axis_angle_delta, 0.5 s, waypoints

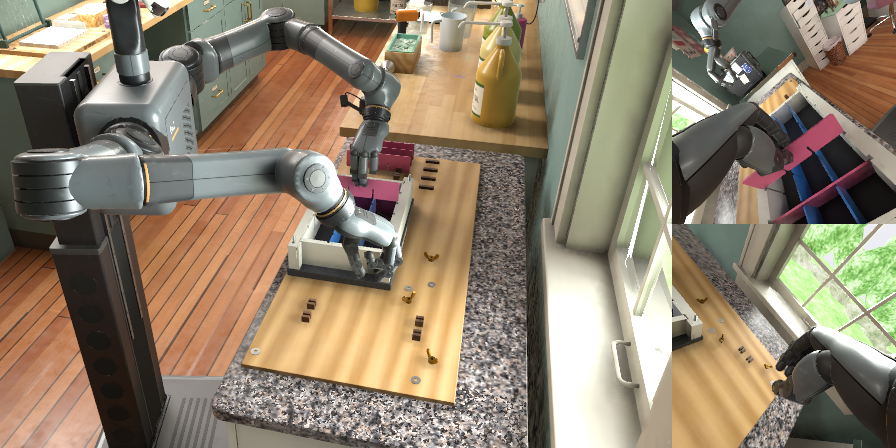R 520 -378 215, -1 0 -100, 100 10 -1, 14, tips 17 32 124, 25 62 124, 6 62 125, -13 40 67. L 515 59 141, -1 -11 -99, 25 96 -11, 0, tips 17 -40 123, 24 -53 124, 6 -53 124, -14 -43 56. Base. Camera 474 -1245 874, -1 84 -55, 100 2 0

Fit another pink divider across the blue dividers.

right position: 0.0 0.0 0.0; gripper: 1.5; thumb: 0.0 0.0 0.0; index: 0.0 0.0 0.0; middle: 0.0 0.0 0.0; ring: 0.0 0.0 -0.1
left position: 0.0 -0.1 -0.6; rotation: 0.99 0.11 -0.05 0.2; thumb: 0.5 -3.1 -1.7; index: -0.1 1.8 -0.9; middle: 0.0 1.7 -1.0; ring: 0.0 0.0 0.0
base: 0.0 0.0 0.0
